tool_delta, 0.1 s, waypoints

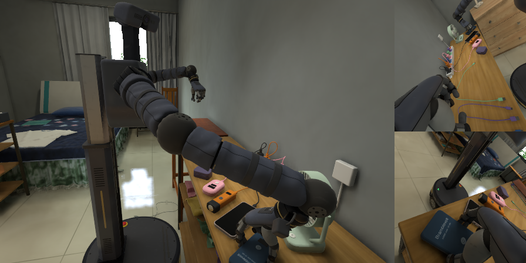R 161 426 397, 2 100 -4, -68 4 74, 62, tips 15 8 124, 24 84 125, 6 85 125, -10 40 61, -21 40 55. L -2 169 1248, 0 100 0, -50 0 87, 19, tips 17 -23 106, 17 -71 108, 6 -44 74, -10 -40 66, -21 -39 59. Base. Camera 442, 1 28 96, 100 -3 0

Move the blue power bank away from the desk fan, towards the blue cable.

R500499480500500500486t502533494i499482498m499483497r500500498l500501497 L501501500500499500501t500501500i500500500m500500500l501500500
